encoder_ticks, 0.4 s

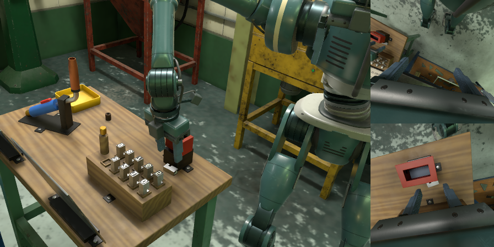R joints -50 124 16 107 -68 55 -137, 371 -371 70, -15 4 -99, 27 96 0, 52. L joints 118 9 -77 103 -59 99 -80, 286 -34 368, 0 0 -100, 0 100 0, 110. Torso joints 374. Base. Camera 1014 -17 630, -75 -37 -54, -48 88 6
1484,3462,2234,3266,1273,2677,485,52,3393,2152,1172,3223,1382,3174,1138,110,374,0,0,2048

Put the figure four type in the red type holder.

1419,3478,2252,3245,1256,2647,425,52,3392,2152,1172,3223,1382,3174,1137,110,374,0,0,2048
